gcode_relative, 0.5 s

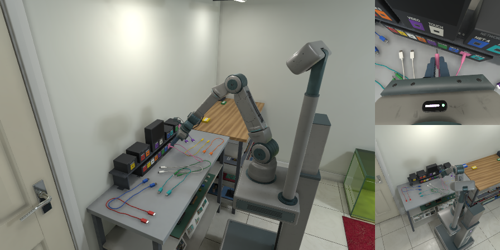R 625 -60 117, 58 22 -79, 35 -94 -1, 10. Base. Camera 65 1116 848, 33 -85 -42, -93 -36 0

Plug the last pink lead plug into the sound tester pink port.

G91 G1 X-14.6 Y-139.3 Z14.8 A0.0 B0.2 C-16.7 S0.0
